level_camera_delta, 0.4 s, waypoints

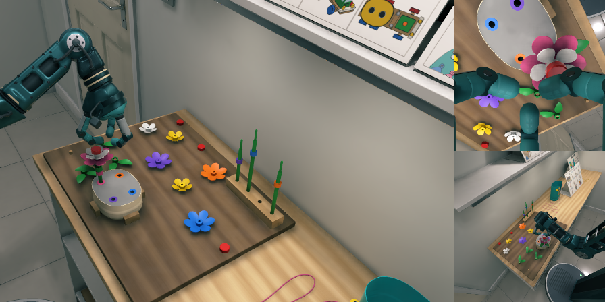R -245 632 840, -3 100 2, -87 -4 49, 21, tips 0 -19 135, 16 9 135, -16 9 135. Base. Camera 1634, 4 61 80, 100 -7 0

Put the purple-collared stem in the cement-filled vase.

R587473517503482491493t500504498i495497498m505497498 B500500500
